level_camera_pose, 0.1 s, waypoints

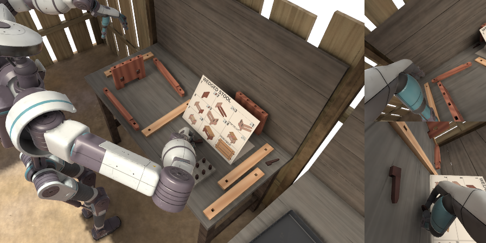R 61 1304 855, 56 82 8, -14 0 99, 0, tips 24 47 133, 27 73 135, 9 55 81. L -385 923 1356, -1 100 1, -79 0 -61, 119, tips 21 14 152, 30 -130 154, 6 -130 154. Base. Camera 1323, 0 79 61, 100 0 0
R515826464556582508486500599000t500500500i500500500m500500500 L404731589499600501421500439119t500500500i500500500m500500500 B500500500

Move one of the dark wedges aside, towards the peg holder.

R515828463555583510483499599000t500501499i500498499 L404731589500600500421500439119
